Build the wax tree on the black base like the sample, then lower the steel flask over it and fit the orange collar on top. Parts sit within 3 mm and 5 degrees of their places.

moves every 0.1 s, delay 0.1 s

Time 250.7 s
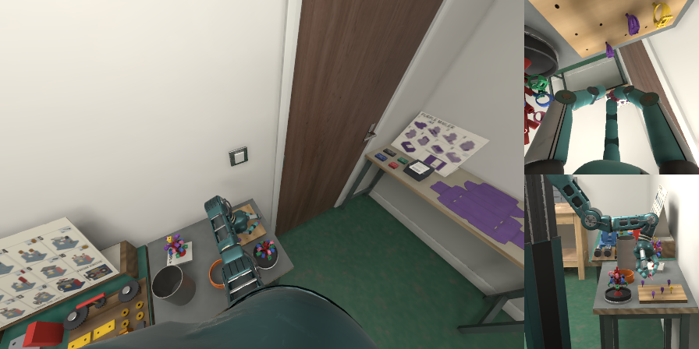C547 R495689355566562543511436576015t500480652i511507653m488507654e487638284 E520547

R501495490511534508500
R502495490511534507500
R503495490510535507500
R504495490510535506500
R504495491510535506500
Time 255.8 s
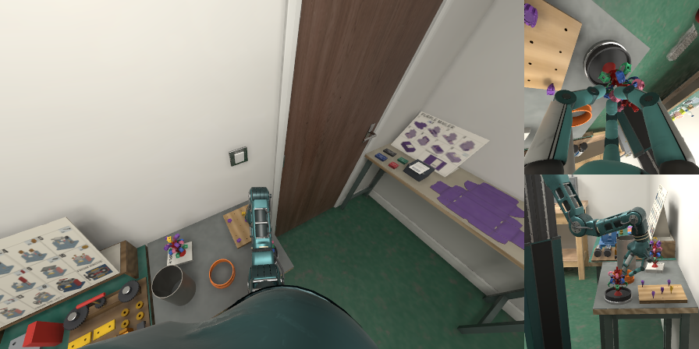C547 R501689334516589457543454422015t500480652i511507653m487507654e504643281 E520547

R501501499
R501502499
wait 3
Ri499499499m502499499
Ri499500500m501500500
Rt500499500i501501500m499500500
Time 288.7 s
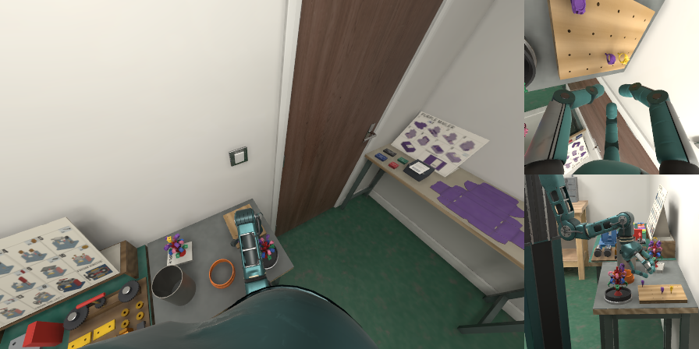C547 R490690355501570571493429570027t500478653i519511652m481511652e502649264 E520547

R497506506497532517500
R497505506496532517500
R497505506494532516500
R497505507493531516500
R497505508492531516500
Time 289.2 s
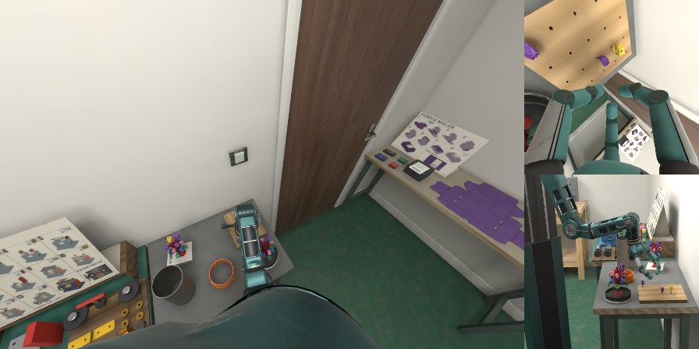C547 R489693358518578560551441562027t500478653i519511652m481511652e500646272 E520547

R498505509491531516500
R499505509491531515500
R499506509490531515500
R499507508490531515500
R499506508490531516500
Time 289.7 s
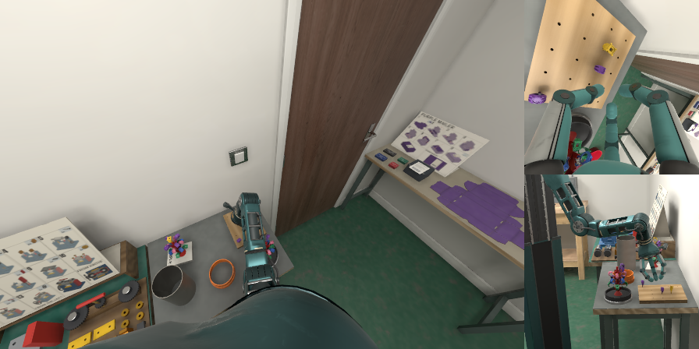C547 R488696362522590537587465534027t500478653i519511652m481511652e501642281 E520547

R500505508489531515500
R499504508489530515500
R499504508489529515500
R499503507489527514500
R499501507490525513500
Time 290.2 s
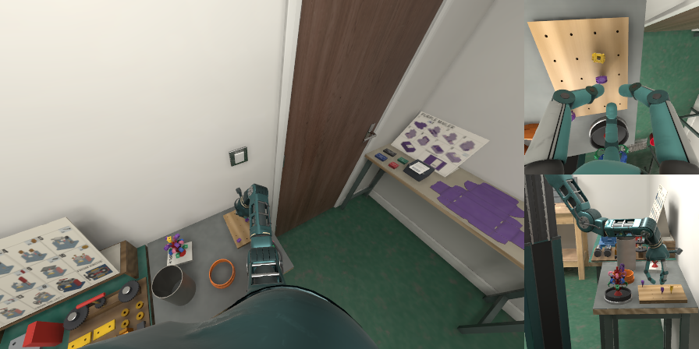C547 R487699365509599509599493486027t500478653i519511652m481511652e503636291 E520547

R498500506492521511500
R499500505494517509500
R499500503495512506500
R499502502496509505500
R499505501
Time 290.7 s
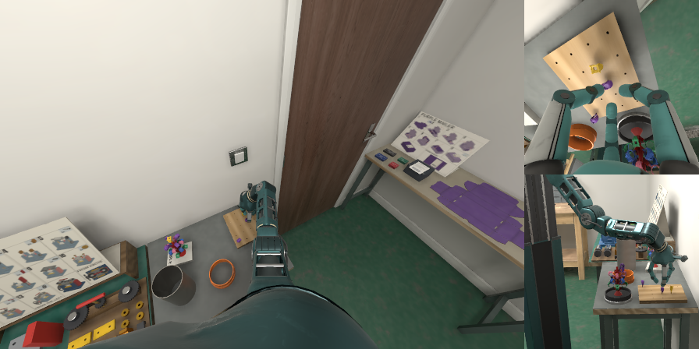C547 R486700367491599494588505452027t500478653i519511652m481511652e506632297 E520547

R499508500
R499506500500500500500
hold
R500500500
hold
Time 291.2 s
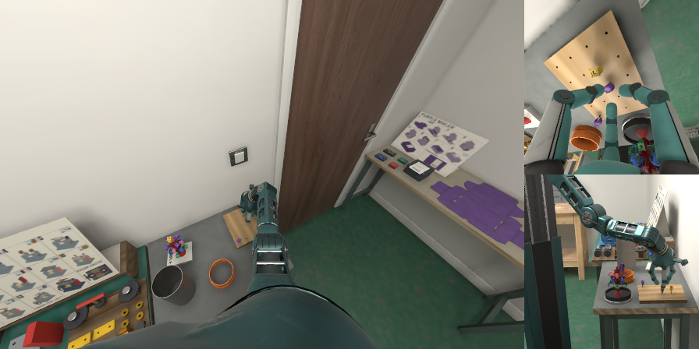C547 R485702368488599493585507449027t500478653i519511652m481511652e507631298 E520547

hold
R499504502498501500500t500503499i499499500m502499500
R498508503496502500500t500506498i495497498m506497498
R498511503496502500500t500502499i499500500m501499500
R498513501497501500500t500504498i496497498m505497498
R499511499t500498501i501501501m498501501
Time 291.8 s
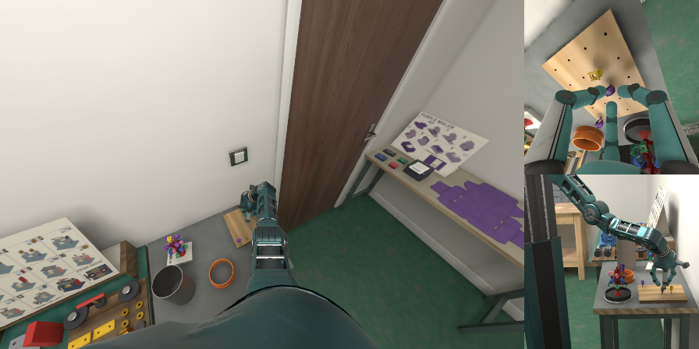C547 R485705368488599489584504447020t500482652i516509651m484509652e506626303 E520547

R499508498
hold
hold
hold
hold
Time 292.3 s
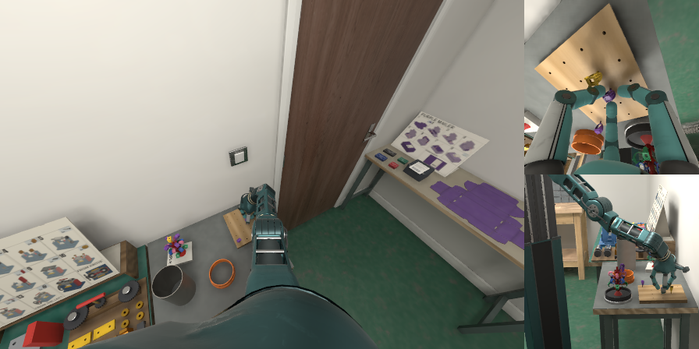C547 R484708368488598488584504446023t500480653i517510652m483510652e506623306 E520547

Rt500504500m503499500
hold
hold
Rt500503500m503499500
Rm503498500
hold
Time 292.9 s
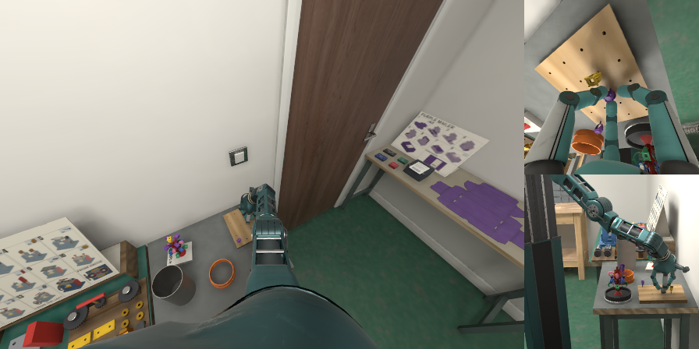C547 R484708368488598488584504446018t500485653i517510652m486508653e506623306 E520547

Rt500503499
Rm503498500
Rt500504499
Rt500504498m504498499
Rt500504498m505497497
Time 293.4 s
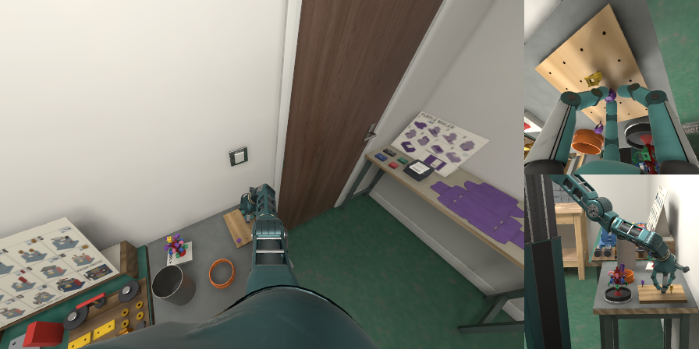C547 R484708368488598488584504446017t500486653i517510652m486508654e506623306 E520547

hold
hold
R500500500501501500500
R500500499502501500500
R500500498503500500500
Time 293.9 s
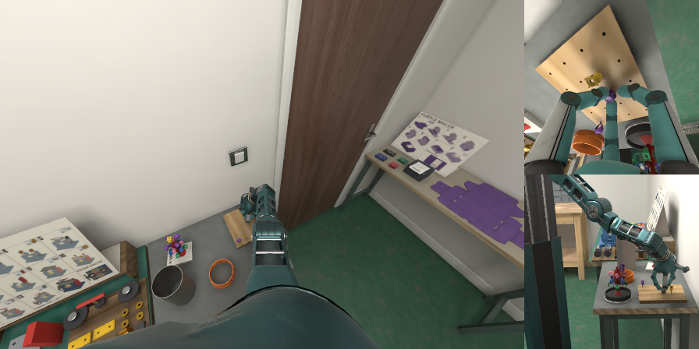C547 R484708368488599489584504446016t500486652i517510652m487508653e506624305 E520547

R500500498503499500500
R500500499503500500500
R500500499503500500500
R500499499
R500497500
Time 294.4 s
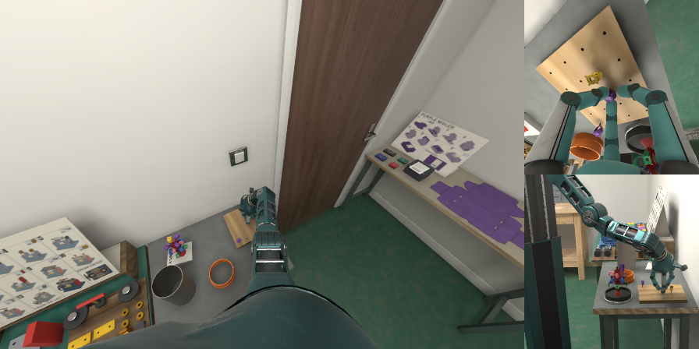C547 R484708367488599494584507446016t500486652i517510652m487508653e506630300 E520547

R500494500
R500492500
R500487500
R501482499500501501500
R506480495499504504500
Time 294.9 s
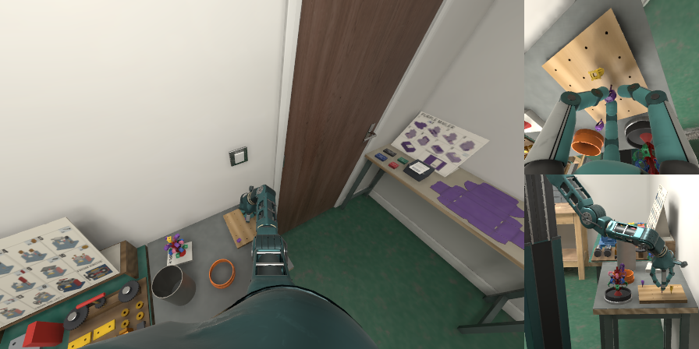C547 R484704367488599494584507446016t500486652i517510652m487508653e506631298 E520547

R512480489499507509500
R519479481499510514500
R524477474499511516500
R527474468499512517500
R529472464500513518500
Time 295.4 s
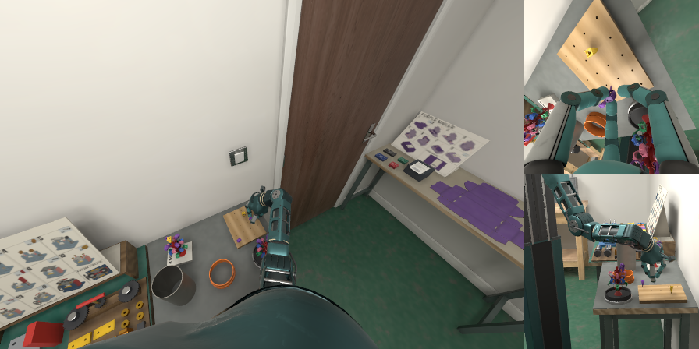C547 R492692359468595496572522435016t500486652i517510652m487508653e512639286 E520547

R530472462500513519500
R530472461499513519500
R529473459497512519500
R527477458495511518500
R526484459494512517500
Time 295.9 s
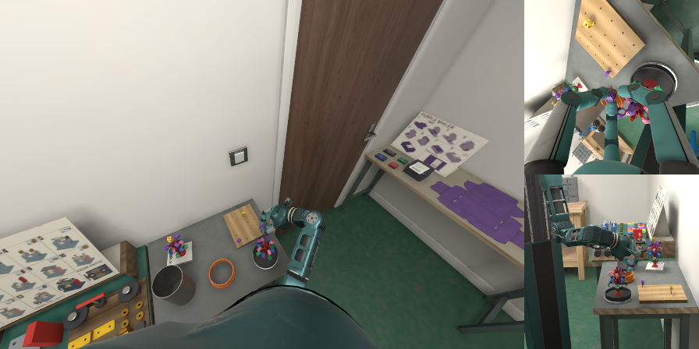C547 R506678339439579506545540421016t500486652i517510652m487508653e518647266 E520547

R526492461493514514500
R525500467494516512500
R522505474496517509500
R517508481497515506500
R512508486498512504500
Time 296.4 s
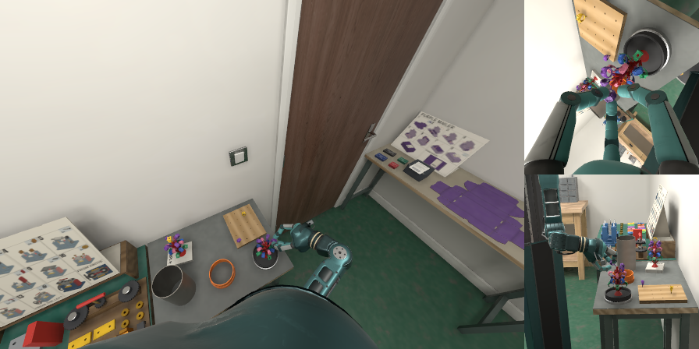C547 R518675323427565518513540409016t500486652i517510652m487508653e516650252 E520547

R505507493499507502500
R499506498
R498504501
R499502501500500500500
hold
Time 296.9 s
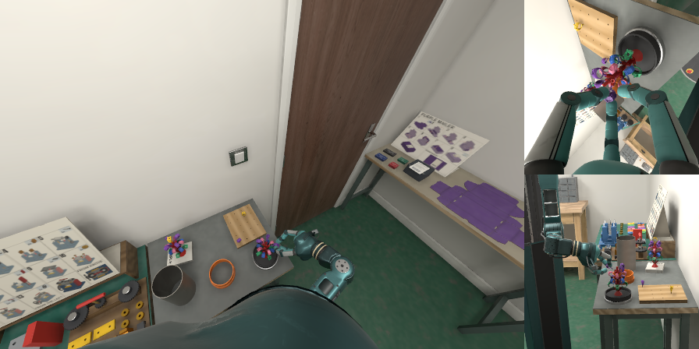C547 R520678320427564524504539408016t500486652i517510652m487508653e512651247 E520547

hold
hold
R498504502501499499500
R496508504502498499500
R495508504502498499500
R496506502
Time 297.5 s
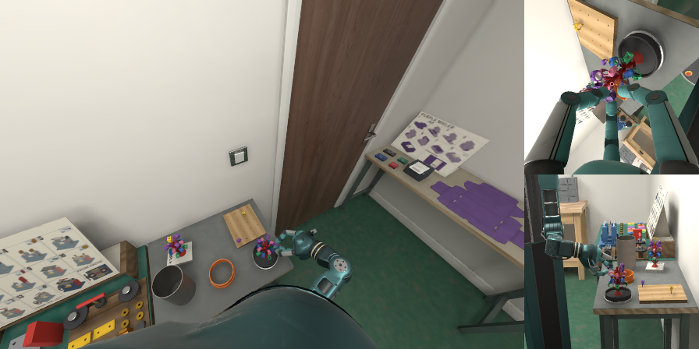C547 R518680321427564524506541409016t500486652i517510652m487508653e512651248 E520547

R496505501
R497504501
R498502500
R499501500
hold
